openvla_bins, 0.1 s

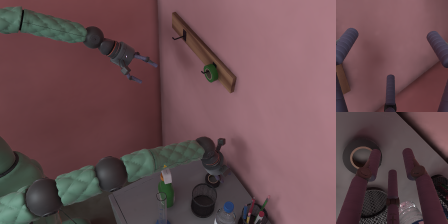R 218 248 1415, 38 52 77, 90 -38 -20, 36. L -76 -162 1370, 76 40 52, -50 86 6, 95. Camera 2156, -1 -63 -78

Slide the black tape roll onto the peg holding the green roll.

126 126 130 127 120 117 157 128 128 128 128 128 128 238
